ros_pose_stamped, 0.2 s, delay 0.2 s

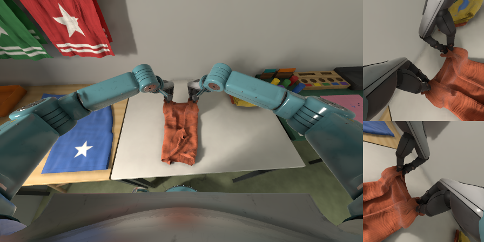R 559 -58 894, 1 0 -100, 88 47 1, 0, tips 16 37 125, 21 51 126, 5 50 126. L 557 63 893, 0 0 -100, -92 38 0, 0, tips 16 -39 125, 22 -52 126, 3 -46 123. Base. Head 0 57. Camera 139 0 1346, 54 0 -84, 0 -100 0
right_pose: {position: {x: 0.5592, y: -0.0583, z: 0.8938}, orientation: {x: 0.514, y: 0.858, z: 0.003, w: 0.004}}
right_gripper: {position: 0.0000}
right_thumb: {thumb_x: 0.0156, thumb_y: 0.0367, thumb_z: 0.1252}
right_index: {index_x: 0.0214, index_y: 0.0507, index_z: 0.1258}
right_middle: {middle_x: 0.0047, middle_y: 0.0496, middle_z: 0.1259}
left_pose: {position: {x: 0.5567, y: 0.0625, z: 0.8935}, orientation: {x: -0.556, y: 0.831, z: 0.000, w: 0.000}}
left_gripper: {position: 0.0000}
left_thumb: {thumb_x: 0.0155, thumb_y: -0.0389, thumb_z: 0.1255}
left_index: {index_x: 0.0217, index_y: -0.0518, index_z: 0.1261}
left_middle: {middle_x: 0.0027, middle_y: -0.0461, middle_z: 0.1234}
base: {forward: 0.0000, left: 0.0000, turn_left: 0.000}
head: {pan: 0.000, tilt: 1.000}

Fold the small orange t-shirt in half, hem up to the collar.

right_pose: {position: {x: 0.5216, y: -0.0577, z: 0.9202}, orientation: {x: 0.518, y: 0.856, z: 0.003, w: 0.005}}
right_thumb: {thumb_x: 0.0193, thumb_y: 0.0726, thumb_z: 0.1076}
right_index: {index_x: 0.0183, index_y: 0.0258, index_z: 0.1131}
right_middle: {middle_x: 0.0050, middle_y: 0.0376, middle_z: 0.1182}
left_pose: {position: {x: 0.5203, y: 0.0631, z: 0.9196}, orientation: {x: -0.553, y: 0.833, z: 0.000, w: 0.000}}
left_thumb: {thumb_x: 0.0197, thumb_y: -0.0764, thumb_z: 0.1067}
left_index: {index_x: 0.0181, index_y: -0.0259, index_z: 0.1129}
left_middle: {middle_x: 0.0047, middle_y: -0.0388, middle_z: 0.1190}
base: {forward: 0.0000, left: 0.0001, turn_left: 0.000}
head: {pan: -0.003, tilt: 1.000}
